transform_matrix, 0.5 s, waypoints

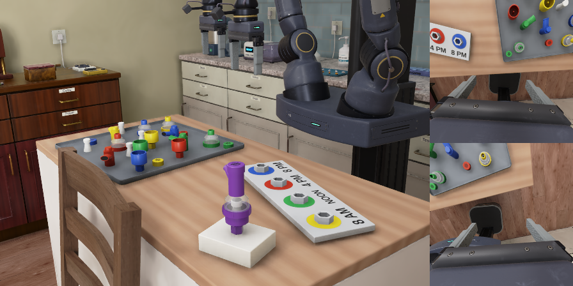R 366 -255 236, 0 0 -100, 0 -100 0, 110. L 439 84 232, 0 0 -100, 0 -100 0, 110. Base. Camera 1075 1176 421, -42 -86 -30, -89 45 -3
right matrix: 1.000 -0.002 -0.001 0.366 -0.002 -1.000 -0.001 -0.255 -0.001 0.001 -1.000 0.236; gripper: 0.110
left matrix: 1.000 0.000 -0.002 0.439 0.000 -1.000 -0.001 0.084 -0.002 0.001 -1.000 0.232; gripper: 0.110
base: 0.000 0.000 0.000

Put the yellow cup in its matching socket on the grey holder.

right matrix: 1.000 -0.002 0.001 0.366 -0.002 -1.000 0.000 -0.256 0.001 0.000 -1.000 0.235
left matrix: 1.000 0.000 -0.001 0.438 0.000 -1.000 0.000 0.082 -0.001 0.000 -1.000 0.232
base: 0.083 -0.072 -0.191
